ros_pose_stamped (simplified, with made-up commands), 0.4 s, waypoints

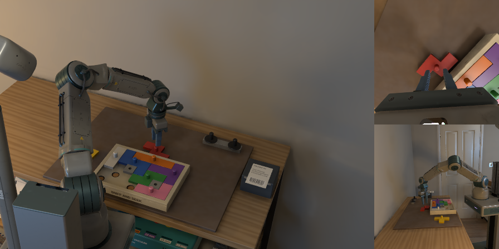R 600 -86 79, -1 0 -100, -83 -56 1, 33. Base. Camera -980 -472 1363, 79 13 -59, 21 -98 6
pose: {position: {x: 0.5996, y: -0.0864, z: 0.0786}, orientation: {x: 0.882, y: -0.471, z: -0.002, w: 0.003}}
gripper: {position: 0.0327}
base: {forward: 0.0000, left: 0.0000, turn_left: 0.000}

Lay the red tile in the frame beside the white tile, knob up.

pose: {position: {x: 0.5997, y: -0.0861, z: 0.0414}, orientation: {x: 0.882, y: -0.471, z: -0.001, w: 0.002}}
